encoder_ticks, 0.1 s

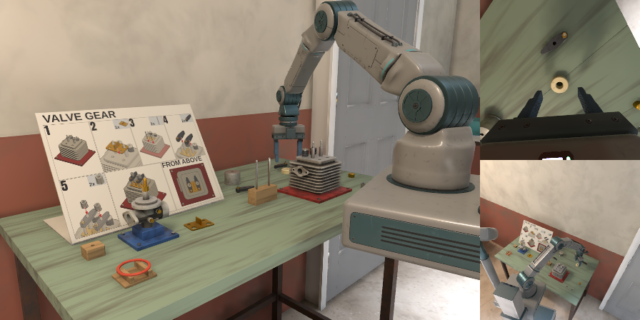R joints 30 52 -7 81 7 49 10, 557 -340 56, -2 1 -100, -76 -65 0, 70. Torso joints 535. Base. Camera -27 839 336, 55 -81 -21, -83 -56 0
2390,2642,1969,2964,2132,2603,2167,70,535,0,0,2048

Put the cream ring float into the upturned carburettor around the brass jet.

2389,2649,1969,2968,2134,2588,2168,70,535,0,0,2048
